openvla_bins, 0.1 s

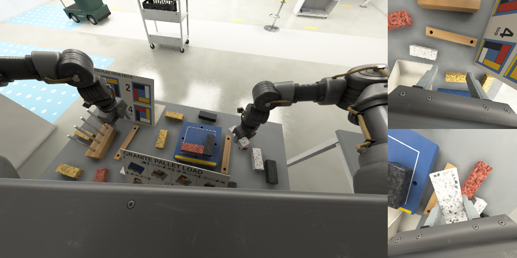R 239 50 673, 0 52 85, 88 -41 25, 45. L -332 -25 615, 1 52 86, 30 -82 49, 68. Base. Camera 726, 0 -52 -86

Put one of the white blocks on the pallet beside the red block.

111 120 129 128 134 138 81 110 122 126 128 129 129 157 128 128 128
